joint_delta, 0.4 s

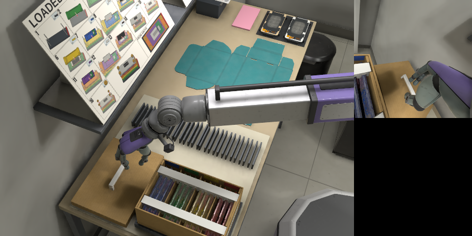R joints -41 84 240 9 -46 -12, 649 576 139, 0 3 -100, 64 77 3, 28, tips 15 26 121, 23 69 123, 7 69 123, -8 31 78, -18 32 70. Torso joints 673. Base. Camera 90 1018 1205, 42 -48 -77, -76 -65 0

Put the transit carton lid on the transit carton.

R475484532313507794501t500500500i500500500m500500500r500500500l500501500
